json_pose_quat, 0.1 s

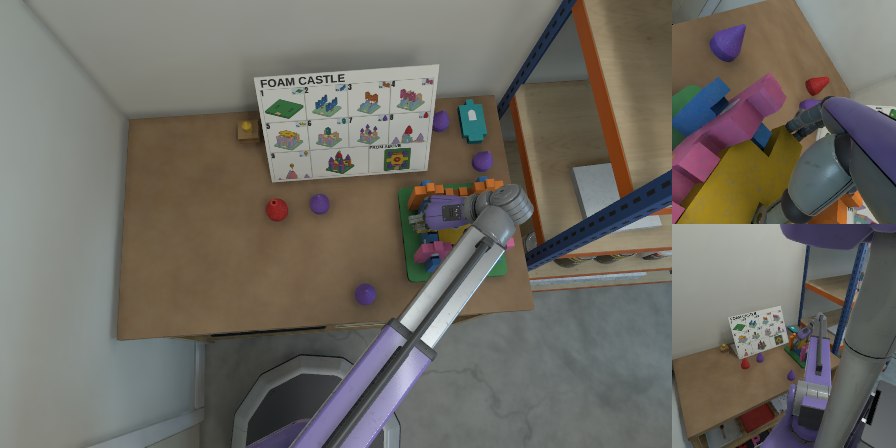R 399 -543 929, 21 -9 -97, 38 92 -1, 79, tips 15 -1 122, 24 93 122, 6 93 123, -8 28 64, -17 31 57. Base. Camera 216 -198 2004, 25 -12 -96, -44 -90 0
{"arm": {"position": [0.399, -0.543, 0.929], "rotation": [0.113, 0.193, 0.974, -0.025], "gripper": 0.079, "thumb": [0.015, -0.001, 0.122], "index": [0.024, 0.093, 0.122], "middle": [0.006, 0.093, 0.123], "ring": [-0.008, 0.028, 0.064], "little": [-0.017, 0.031, 0.057]}, "base": [0.000, 0.000, 0.000]}

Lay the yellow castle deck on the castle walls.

{"arm": {"position": [0.399, -0.544, 0.922], "rotation": [0.113, 0.195, 0.974, -0.025], "gripper": 0.065, "thumb": [0.016, 0.002, 0.123], "index": [0.024, 0.090, 0.122], "middle": [0.007, 0.092, 0.123], "little": [-0.016, 0.031, 0.058]}}
